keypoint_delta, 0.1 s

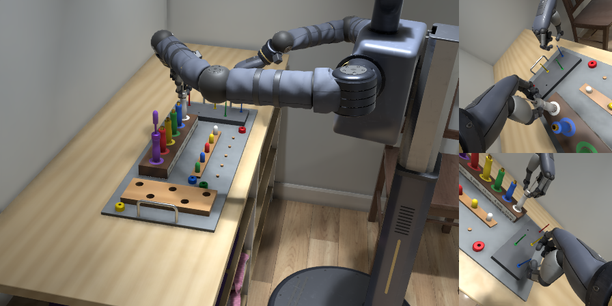R 76 751 1737, -12 99 0, -99 -12 0, 12, tips 18 28 106, 17 67 108, 6 43 74, -10 40 66, -22 39 59. L -118 714 1626, -3 100 1, -39 0 -92, 16, tips 15 -32 124, 24 -64 125, 5 -61 124, -10 -41 57, -22 -42 51. Base. Camera 854, 2 50 87, 100 -5 0

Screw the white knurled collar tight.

R500500501505500499496499499t500500500i500500500m500500499r500500500l500500500 L502500499503500518498500487t501487496i498508498m500504499r500500500l500500500 B500500500
